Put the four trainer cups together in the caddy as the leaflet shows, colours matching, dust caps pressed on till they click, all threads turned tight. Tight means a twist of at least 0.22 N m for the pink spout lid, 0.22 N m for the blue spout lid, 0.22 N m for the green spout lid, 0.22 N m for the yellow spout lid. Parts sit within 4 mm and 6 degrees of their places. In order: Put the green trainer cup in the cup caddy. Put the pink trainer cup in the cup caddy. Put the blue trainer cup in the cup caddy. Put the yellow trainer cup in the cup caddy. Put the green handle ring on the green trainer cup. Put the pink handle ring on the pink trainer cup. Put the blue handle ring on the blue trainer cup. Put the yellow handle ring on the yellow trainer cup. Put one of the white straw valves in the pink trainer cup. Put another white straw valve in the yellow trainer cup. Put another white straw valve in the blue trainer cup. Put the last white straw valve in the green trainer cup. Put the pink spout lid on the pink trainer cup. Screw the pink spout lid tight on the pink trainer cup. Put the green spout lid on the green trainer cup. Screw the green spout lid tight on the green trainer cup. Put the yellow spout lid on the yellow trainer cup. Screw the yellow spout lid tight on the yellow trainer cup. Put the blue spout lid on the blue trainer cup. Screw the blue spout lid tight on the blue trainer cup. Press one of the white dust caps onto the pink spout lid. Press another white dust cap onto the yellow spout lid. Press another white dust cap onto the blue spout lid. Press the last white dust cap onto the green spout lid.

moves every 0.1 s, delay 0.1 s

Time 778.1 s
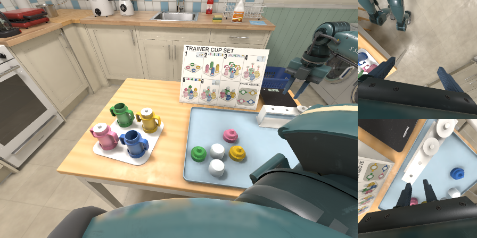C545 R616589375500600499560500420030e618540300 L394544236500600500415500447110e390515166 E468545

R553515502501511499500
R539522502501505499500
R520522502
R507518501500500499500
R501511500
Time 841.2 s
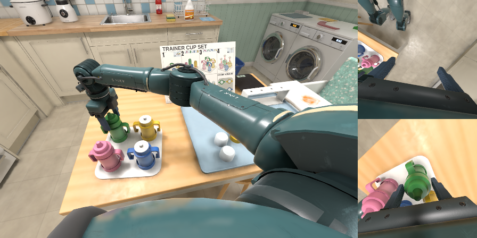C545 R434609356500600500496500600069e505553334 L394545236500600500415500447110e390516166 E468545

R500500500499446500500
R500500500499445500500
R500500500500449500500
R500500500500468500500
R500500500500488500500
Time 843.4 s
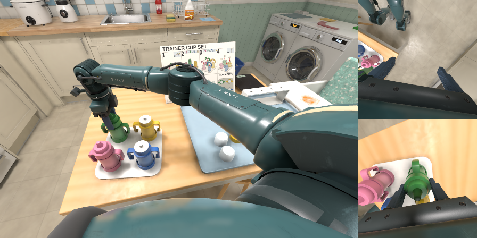C545 R433609357500600500507500600060e505553334 L394545236499600500415500447110e390516166 E468545

R500504500500556500500e500507499
R500504500500556500500e501509498
R500504500500555500500e500506499
R500504499501554500500
R500504499500556500500
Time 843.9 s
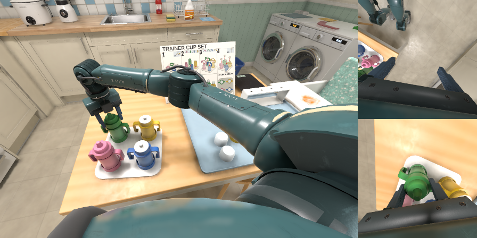C545 R433609357500600500588500547060e505555334 L394545236499600500415500447110e390516166 E468545

R500504500500556500500
R500504500500555500500
R500504499500555500500
R500504499500555500500
R500504499500556500500
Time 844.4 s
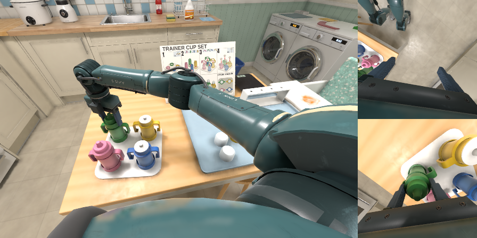C545 R433609357500600500587500450060e505556333 L394545236499600500415500447110e390516166 E468545

R499504499500555500500
R499504499500551500500
R500503499500532500500
R500501500
R500501500499502500500
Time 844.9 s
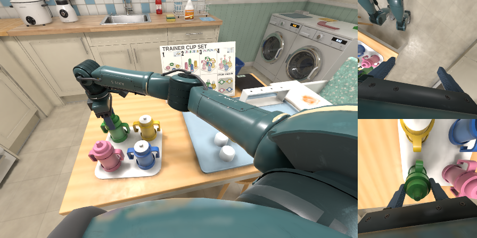C545 R434610357500600501525501403060e505557333 L394545236500600500415500447110e390516166 E468545

hold
R499501499
hold
R500501499500500500510
R500501499500500501509
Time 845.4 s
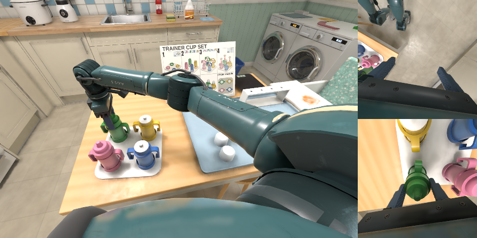C545 R433610357501600500525500403060e505557333 L394545236499600500415500447110e390516166 E468545

hold
hold
R500498501500497500500
R500490501500483500500
R500483500500467500500
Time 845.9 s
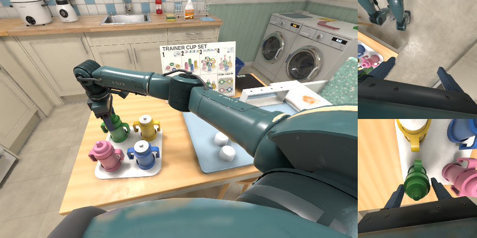C545 R434610356500600500526500403069e505557333 L394545236500600500415500447110e390516166 E468545

R500487500500454500500
R500495500500445499500
R500500500500442499500
R500500500500442500500
R500500500500442500500
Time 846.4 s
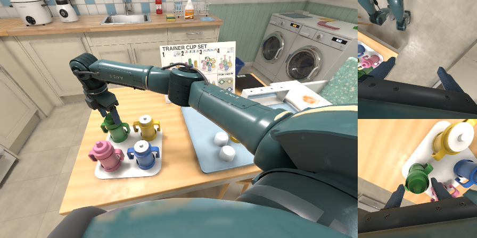C545 R433605356500600500589500455069e505553334 L394545236500600500415500447110e390516166 E468545

R500500500500442500500
R500500500500441500500
R500500501500441500500
R500500500500442500500
R500500499500441500500
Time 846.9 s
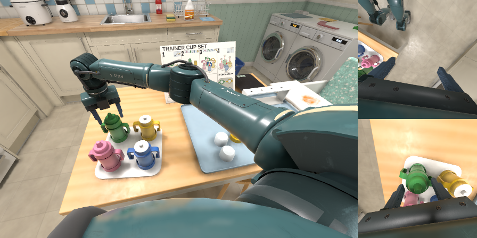C545 R433605357500600500575500566069e506551334 L394545236500600500415500447110e390516166 E468545

R500500500500441500500
R500500500500441499500
R500500500500442499500
R500500500500442500500
R500500500499442500500e500503499
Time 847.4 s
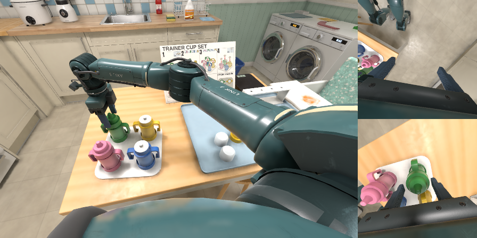C545 R434605356500600500477500597069e506550335 L394545236500600500415500447110e390516166 E468545

R500500500499445500500
R500501500500466500500
hold
R500499500500498500500
hold
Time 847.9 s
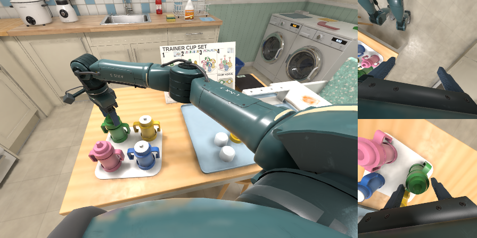C545 R434605356500600500424500565069e506551334 L394545236500600500415500447110e390516166 E468545

hold
R500500500500501500460
R500500500500501500460
R500501500500500500460
R500501500500500500460
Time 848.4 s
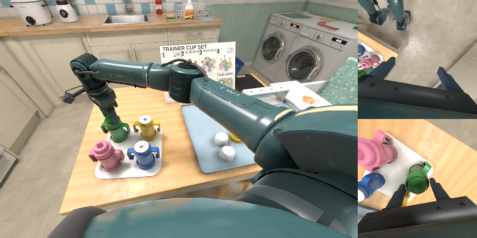C545 R434605356500600500424500565058e506551334 L394545236500600500415500447110e390516166 E468545

R500500500500500500460
R500500500500500500490
R500500500500503500490
R500502500500517500490
R500503500500533500500
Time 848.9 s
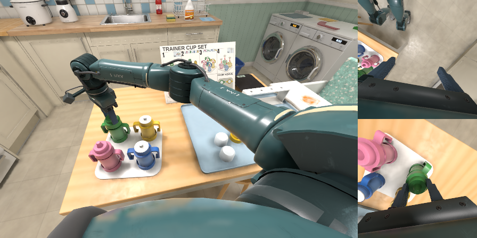C545 R434605356500600500425500566045e505551334 L394545236500600500415500447110e390516166 E468545

R500504500500546500500
R500504500500554500500
R500504500500559500500
R500504500500559500500
R500504500500559500500
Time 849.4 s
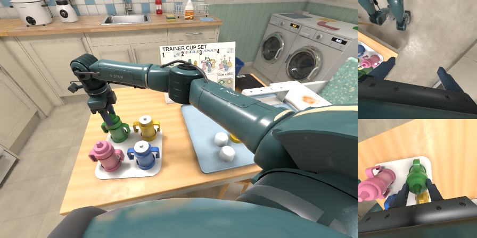C545 R433605357500600500498500600045e505552334 L394545236499600500415500447110e390516166 E468545

R500504499500558500500
R500504499500560500500
R500505499500560500500
R500507500500560500500
R500511499500558500500
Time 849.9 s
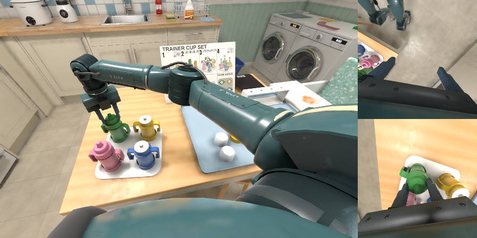C545 R433606357500600500592500538045e505553334 L394545236499600500415500447110e390516166 E468545

R500514499500559501500
R500517499500559501500
R500517499499559500500
R499517499499559500500
R499517499499560500500
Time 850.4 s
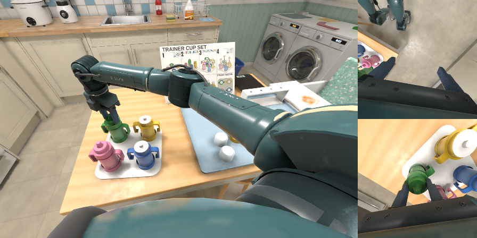C544 R433606357500600501578500437045e504555334 L394545236499600500415499447110e389516166 E468545

R499517499499555501500
R499517499500536501500e502514499
hold
hold
hold
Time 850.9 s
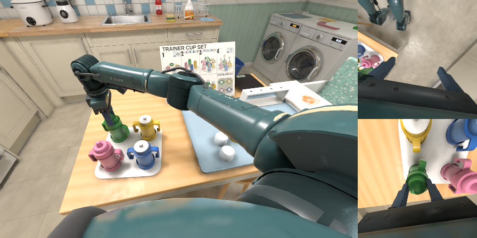C544 R433606357500600500527500404045e504556333 L394545236499600500415499447110e390516166 E468545

R499509499500502500500
R499502499500500500500
R499500500500491500500
R500500500500481500500
R500500499499475500500
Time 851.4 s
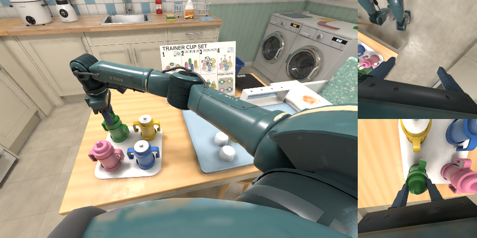C545 R433605357500600501534500406045e505555333 L394544236500600500415500447110e390516166 E468545

R500500500499476500500
R500500500500485500500
hold
hold
hold
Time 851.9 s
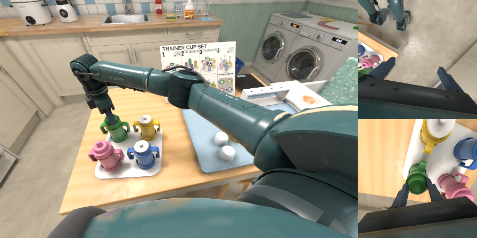C545 R433606356500600500558500419045e505555333 L394545236500600500415500447110e390516166 E468545

hold
R500500500500500500517
hold
hold
hold
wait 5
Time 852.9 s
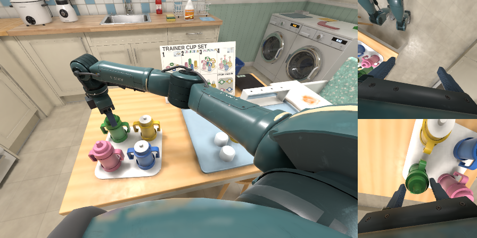C545 R433606356500600500558500419062e505555333 L394545236500600500415500447110e390516166 E468545

hold
R500493500500500500515
R501483500
R503470500
R509462500500499500500
R525464500499494500500
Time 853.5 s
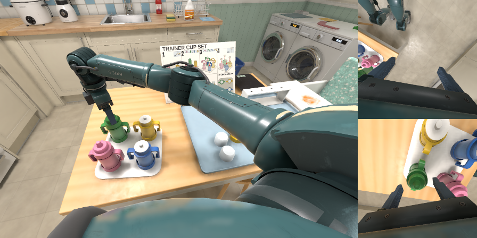C545 R434599356500600500558500419077e506552334 L394545236500600500415500447110e390516166 E468545

R543474500499488500500
R558488500499482500500e559500524
R564499499499477499500e565501520
R567507499499472499500
R566511499499469499500
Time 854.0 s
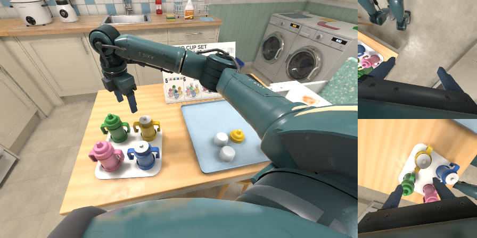C545 R460587357499600501580501440077e537550346 L394545236500600500415500447110e390516166 E468545

R567512499499467499500
R567513499499465499500
R567513499499463500500
R565512499499463500500
R567512499499463500500
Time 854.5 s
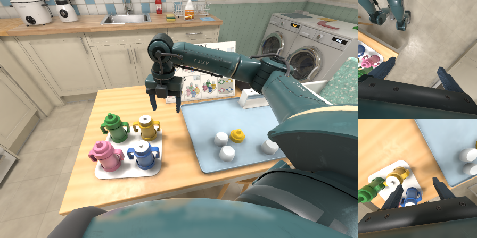C545 R496593357499600501600501499077e573552342 L394545236500600500415500447110e390516166 E468545

R565512499499464500500
R566512500499465500500
R565511500499466500500
R565511500500468500500
R564512499500471500500
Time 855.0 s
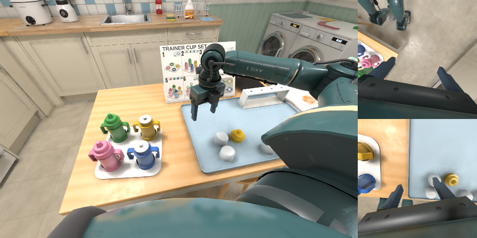C545 R528599357499600500584501554077e597548328 L394545236500600500415500447110e390516166 E468545

R564514499500474500500
R562517500500478500500
R552523500500484500500
R539528500500491500500
R521526500500496500500
